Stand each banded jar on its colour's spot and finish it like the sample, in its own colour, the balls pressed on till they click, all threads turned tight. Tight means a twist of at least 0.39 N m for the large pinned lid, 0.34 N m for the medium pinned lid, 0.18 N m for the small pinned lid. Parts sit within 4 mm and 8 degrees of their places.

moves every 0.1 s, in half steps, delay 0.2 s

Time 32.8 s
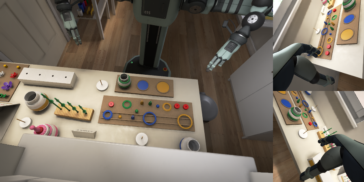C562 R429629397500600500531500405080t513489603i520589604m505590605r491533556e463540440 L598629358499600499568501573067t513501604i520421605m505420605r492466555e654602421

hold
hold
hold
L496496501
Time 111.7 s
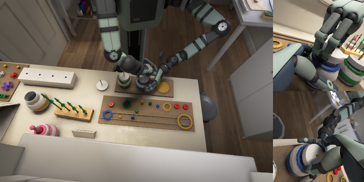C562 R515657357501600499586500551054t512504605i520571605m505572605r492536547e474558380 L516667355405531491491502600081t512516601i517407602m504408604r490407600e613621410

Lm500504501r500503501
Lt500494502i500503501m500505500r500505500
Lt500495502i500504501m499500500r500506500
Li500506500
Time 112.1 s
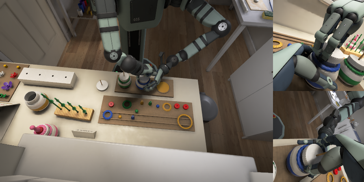C562 R515657357501600499586500552054t512504605i520571605m505572605r492536547e474558380 L516667355405531491491502600081t512511603i517413605m504413606r490412602e613621410

Rt502518499 Lt500502499m500499500r500506500
Lt500492502i500504501m500503500r500502501
Lt501473503i500514503m500509500r500505501
Lt502455500i499524503m500514500r500507501
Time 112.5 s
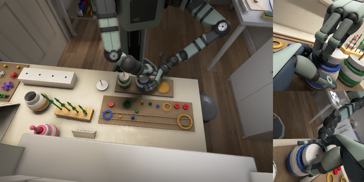C562 R516657357501600499586500552054t513504605i520571605m505572605r492536547e474558380 L516667355405531491491502600081t512510603i517416605m503413605r490417602e613621410

Lt502452498i499527502m500515500
Lt502450497i499529500m500518500
Li499530499r501508501
hold
Li499529499m501517499
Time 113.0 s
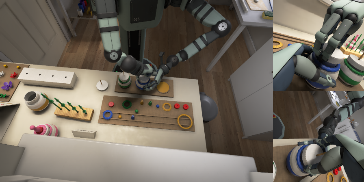C562 R515657357501600499586500552054t513504605i520571605m505572605r492536547e474558380 L516667355405531491491502600077t513506604i518417606m503415605r489417602e613621410

R500502502500522500500t501519499m500491499
R502502500500564500500
R500500500500592500500
R500500500500602500500
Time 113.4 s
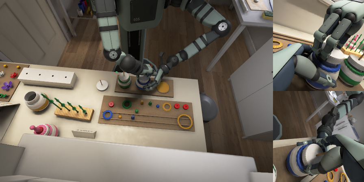C562 R516657357501600499592500540054t513504605i520571605m505572605r492536547e474557380 L516667355405531491492502600077t513507604i518418606m503416605r490417602e613621410

R502502500500602500500
R502502500500602500500
R500502500500598500500e547478556
R500502500500594500500e535484545
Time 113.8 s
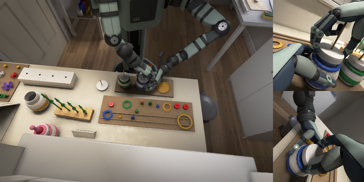C562 R516657356500600500594500465054t513504605i520571605m505571605r492536547e475549389 L516667355405531491491502600077t513507604i518418606m503416605r490417602e614621410

R500502500500590500500e533494534
R498504500500590500500e540504523
R498502500500586500500e539514509
R500502500500556500500e525512499
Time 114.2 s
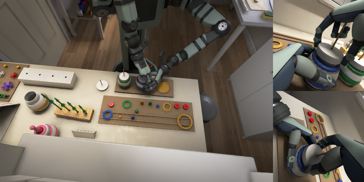C562 R516657356500600500549500413054t512504605i520571605m505572605r492536547e483545400 L516667355405531491492502600077t513507604i518418606m503416605r490417602e613621410

R500502500
R498502502500504500500
hold
hold
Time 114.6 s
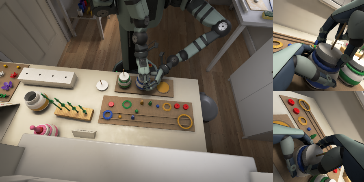C562 R516657356501600499518499402054t511504605i520571605m505572605r492536547e487547401 L516667355405531491492502600077t513507604i518418606m503416605r490417602e613621410

R498500502500500500500t504520499
hold
hold
hold
R498498502
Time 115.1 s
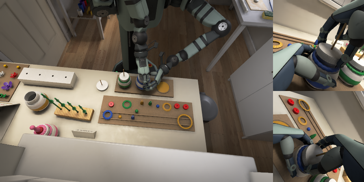C562 R515657356501600499518499402054t512504605i520571605m505572605r492536547e488547402 L516667355405531491492502600077t513507604i518418606m503416605r490417602e613621410

Lt500451497i498528499r502507501
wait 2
R500500502t502519499
R500502500500498500500t501509500i500496500m500496500
R502502500t500499500i500501500m500500501e490504481
R500502500502496500500m500501500e483506476
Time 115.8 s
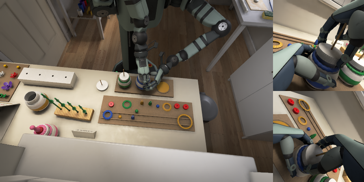C562 R515657356500600499518499402054t513504605i520571605m505572605r492536547e488547402 L516667355405531491491502600077t513507604i518418605m503416605r490417602e613621410

R500502502502494500500i500501500m500501500e482504478
R500502502500492500500t501500500i500501500m500501499e485504482
R498500502500484500500t500499500i500502500m500502500
R498498500500458500500t500495500i500506500m500506500r500500501
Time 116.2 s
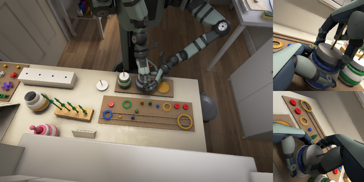C562 R516657356500600500522500402058t513501605i520572605m505573606r492536547e485547398 L516667355405531491491502600077t513507604i518418605m503416605r490417602e613621410

R498500500500430500500t500494500i500508500m500507500r500499504 L498500500
R496500499500418500500t500496500i500506500r500498505 L498500498
R496500499500416500500t500499500r500498505 L498500498
R500500500500412500500t500502500r500499504
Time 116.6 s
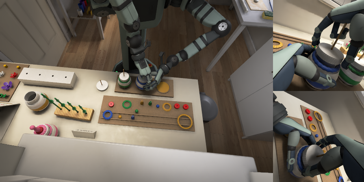C562 R516657356500600500557500418070t513496605i520579605m505579605r492535550e473547391 L516667355405531491491502600077t513507604i518418605m503416605r490417602e613621410

R500498500498408500500r500500503
R498498500498406498500t500502500
R498500502500404500500 L500500500
R500500502500406500500r500500501
